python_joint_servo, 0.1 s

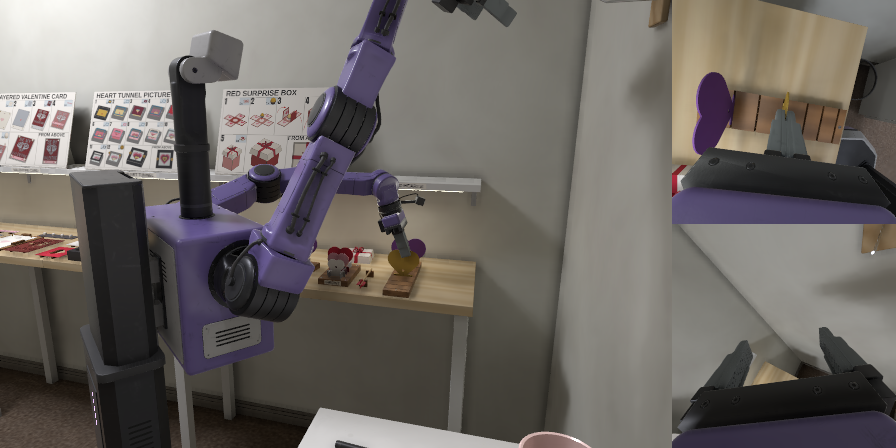R joints 156 14 72 27 68 104 0, 547 -277 673, 89 -11 -44, -25 -93 -27, 94. L joints 109 16 66 55 99 79 -42, 683 82 90, 22 -27 -94, -78 -63 0, 1. Torso joints 562. Base. Camera -241 -913 496, 55 80 -23, 83 -56 0
right.servo_j([2.729, 0.253, 1.261, 0.470, 1.181, 1.813, -0.002])
right.gripper.move(0.094)
left.servo_j([1.895, 0.284, 1.152, 0.954, 1.731, 1.376, -0.724])
left.gripper.move(0.001)
torso.move(0.562)
base.move(0.000, 0.000, 0.000)

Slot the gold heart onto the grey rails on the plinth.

left.servo_j([1.902, 0.284, 1.152, 0.956, 1.730, 1.381, -0.723])
left.gripper.move(0.000)
